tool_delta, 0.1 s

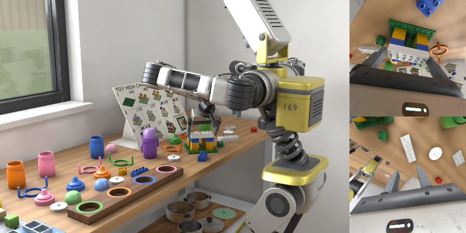R 282 411 1792, 0 100 0, -22 0 98, 46. L 115 462 1643, -9 86 50, -99 0 -16, 107. Base. Camera 545, 0 23 97, 100 0 0

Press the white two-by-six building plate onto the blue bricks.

R520507540500500492500 L500500499500500500500 B500500500
